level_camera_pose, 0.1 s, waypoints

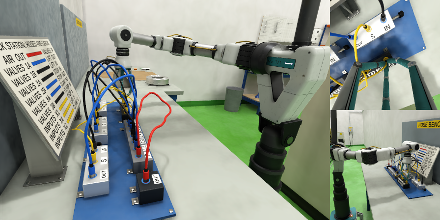R -192 269 872, -1 100 1, 66 0 75, 1, tips 0 -2 195, 12 5 199, 0 5 198. Base. Camera 354, 2 35 94, 100 -6 0
R452567468499600501566500575001t500500500i500500500m500500500 B500500500

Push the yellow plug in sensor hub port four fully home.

R453568467500600500565500576068t500532482i449473468m540472469
